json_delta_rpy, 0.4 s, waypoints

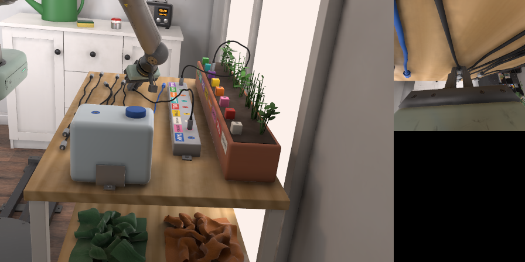R 484 233 16, -34 62 -71, -88 -48 0, 13. Base. Camera 540 -1276 470, 12 92 -37, 99 -9 10

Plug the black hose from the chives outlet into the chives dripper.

{"arm": {"position": {"x": 1.4, "y": -3.4, "z": 13.0}, "rotation": {"roll": 0.2, "pitch": 0.2, "yaw": 0.5}, "grip": 0.00}, "base": {"forward": 0.0, "left": 0.1, "turn_left": 0.0}}
